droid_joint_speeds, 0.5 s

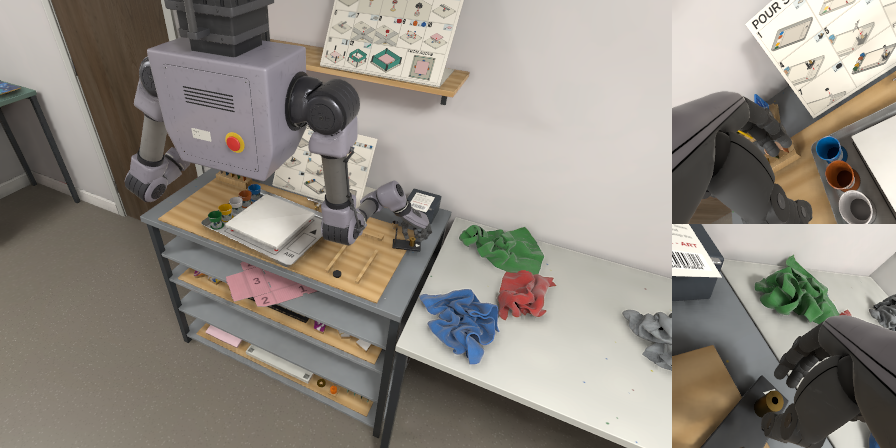R joints 1 3 76 -34 -63 76, 437 -384 58, 0 0 -100, 44 -90 0, 36, tips 15 22 124, 23 72 125, 5 72 125, -11 40 66, -27 38 59. L joints -13 22 131 15 -84 14, 380 330 251, -9 0 -100, -100 0 9, 57, tips 15 -11 124, 24 -82 125, 5 -83 126, -11 -40 66, -27 -38 60. Torso joints 737. Base. Camera -763 -566 1019, 73 30 -61, 39 -92 2

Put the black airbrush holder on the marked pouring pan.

[0.03, 0.00, -0.14, -0.03, 0.09, 0.07, 0.63, 0.000, 0.000, 0.000, 0.000, 0.000, 0.000, 0.000, 0.000, 0.000, 0.000, 0.000, 0.000, 0.000, 0.000, 0.000, 0.00, 0.00, 0.00, 0.00, 0.00, 0.00, 0.41, 0.000, 0.000, 0.000, 0.000, 0.000, 0.000, 0.000, 0.000, 0.000, 0.000, 0.000, 0.000, 0.000, 0.000, 0.000, 0.000, 0.000, 0.000, 0.000]
